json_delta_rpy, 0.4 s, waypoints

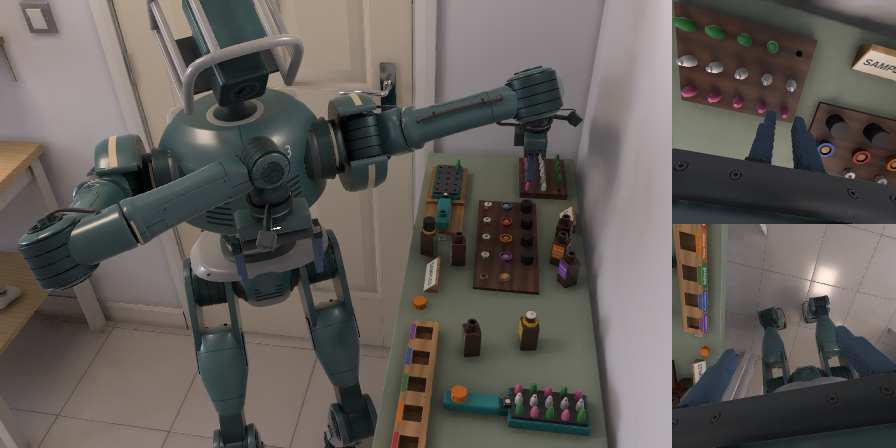R 287 20 242, 0 0 -100, 0 -100 0, 110. L -75 652 65, -1 1 -100, 91 -42 -1, 19. Base. Camera 1098 -28 952, -78 14 -61, 23 97 -7

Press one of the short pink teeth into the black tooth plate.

{"right": {"position": {"x": 0.1, "y": -0.1, "z": -0.1}}, "left": {"position": {"x": 0.2, "y": -1.7, "z": -5.9}, "rotation": {"roll": 0.1, "pitch": 0.0, "yaw": 0.0}}, "base": {"forward": 0.1, "left": -0.2, "turn_left": 0.0}}
